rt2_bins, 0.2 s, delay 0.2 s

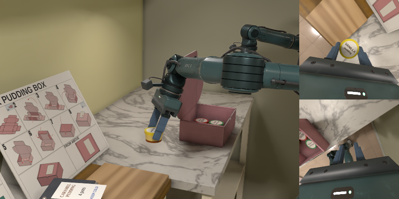R 355 -354 160, 1 0 -100, -34 -94 -1, 30. L 538 264 129, 29 21 -93, 58 -81 0, 54. Base. Camera 176 1263 549, 34 -90 -29, -93 -36 1

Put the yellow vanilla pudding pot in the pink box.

0 128 128 128 128 128 128 185 109 95 130 126 128 110 133 128 128 128
